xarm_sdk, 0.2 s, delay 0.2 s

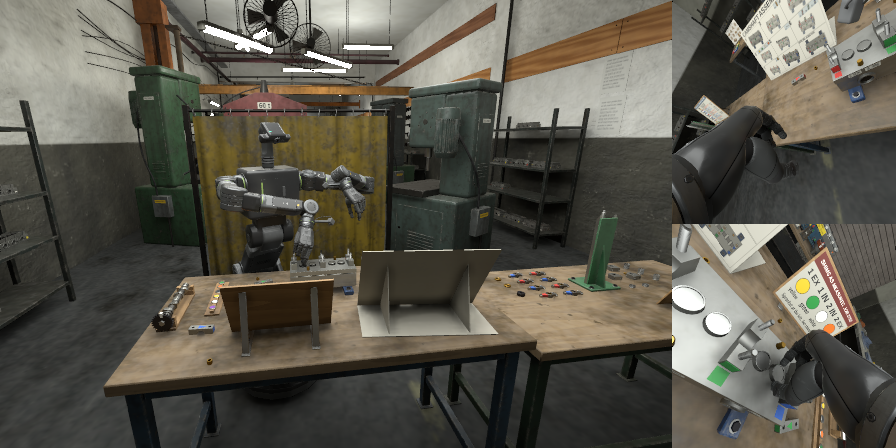R 518 -76 112, -11 -24 -97, 91 -42 0, 17, tips 15 24 124, 15 67 125, 6 45 63, -10 43 56, -22 42 51. L 402 271 227, 0 17 -99, -100 0 0, 25, tips 15 -19 125, 15 -74 126, 7 -44 74, -10 -40 66, -22 -39 60. Base. Camera 1598 -623 590, -81 53 -26, 55 84 -1
right.set_servo_cartesian([518.0, -76.0, 111.9, 179.8, 15.1, 65.2])
right.set_gripper_position(147)
right.move_thumb(15.2, 24.3, 124.1)
right.move_index(15.0, 66.8, 125.4)
right.move_middle(6.0, 45.0, 62.7)
right.move_ring(-9.9, 43.2, 55.8)
right.move_little(-21.7, 41.6, 51.2)
left.set_servo_cartesian([402.1, 271.2, 226.7, -179.8, 9.6, -90.2])
left.set_gripper_position(222)
left.move_thumb(14.7, -18.8, 124.5)
left.move_index(15.2, -73.9, 125.6)
left.move_middle(6.7, -44.0, 73.9)
left.move_ring(-9.8, -40.5, 66.2)
left.move_little(-21.5, -38.8, 59.5)
base.move(0.0, 0.0, 0.0)

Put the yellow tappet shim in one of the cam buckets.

right.set_servo_cartesian([517.5, -76.5, 170.3, 179.8, 15.1, 65.2])
right.set_gripper_position(220)
right.move_thumb(15.1, 19.0, 124.1)
right.move_index(15.0, 74.2, 125.4)
right.move_middle(6.0, 43.0, 69.7)
right.move_ring(-9.9, 41.2, 61.8)
right.move_little(-21.7, 40.6, 54.2)
left.set_servo_cartesian([402.1, 271.3, 226.7, -179.8, 9.6, -90.2])
left.set_gripper_position(221)
left.move_thumb(14.8, -18.8, 124.5)
left.move_middle(6.7, -44.0, 74.1)
left.move_ring(-9.9, -40.5, 66.2)
left.move_little(-21.3, -38.8, 59.6)
base.move(0.0, 0.1, 0.0)
